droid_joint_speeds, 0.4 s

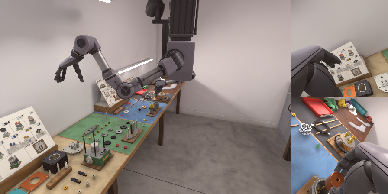R joints -44 35 128 -8 -95 115, 180 -475 981, -2 1 -100, -4 -100 -1, 29, tips 15 24 124, 22 68 125, 5 68 125, -12 42 57, -28 40 52. L joints 56 27 95 28 -114 3, 593 425 1370, 0 0 -100, -100 0 0, 96, tips 15 12 123, 26 -105 124, 5 -106 125, -16 -106 122, -40 -102 103. Torso joints 789. Base. Camera 76 1305 1618, 12 -93 -35, -99 -13 0

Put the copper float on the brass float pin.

[0.00, -0.02, 0.01, -0.02, -0.02, 0.04, 0.85, 0.000, 0.000, 0.000, 0.000, 0.000, 0.000, 0.000, 0.000, 0.000, 0.000, 0.000, 0.000, 0.000, 0.000, 0.000, 0.00, 0.00, 0.00, 0.00, 0.00, 0.00, 0.00, 0.000, 0.000, 0.000, 0.000, 0.000, 0.000, 0.000, 0.000, 0.000, 0.000, 0.000, 0.000, 0.000, 0.000, 0.000, 0.000, 0.000, 0.000, 0.000]
